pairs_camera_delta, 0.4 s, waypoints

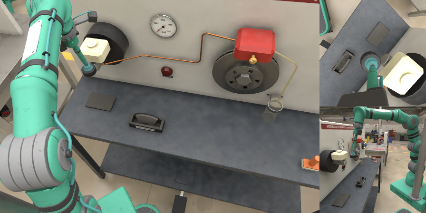R -261 -140 893, 5 35 94, -56 -77 31, 0. Camera 1799, -8 -55 -83

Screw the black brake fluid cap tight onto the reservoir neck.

position x=-5 y=-69 z=-32 rotation rx=+0.3 ry=+0.0 rz=+0.6
